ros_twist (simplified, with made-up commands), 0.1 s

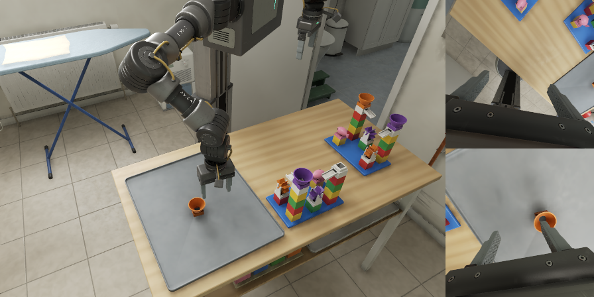R 275 -571 127, 0 0 -100, -61 -79 0, 76. L 316 -12 412, 0 0 -100, 0 -100 0, 110. Base. Camera 656 -1144 953, -39 62 -68, 85 53 1

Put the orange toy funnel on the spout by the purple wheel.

right_twist: {linear: {x: -0.150, y: -0.079, z: -0.136}, angular: {x: 0.01, y: 0.01, z: -0.05}}
right_gripper: {position: 0.076}
left_twist: {linear: {x: 0.000, y: 0.000, z: 0.000}, angular: {x: 0.00, y: 0.00, z: 0.00}}
left_gripper: {position: 0.110}
cmd_vel: {linear: {x: 0.000, y: 0.000}, angular: {z: 0.00}}
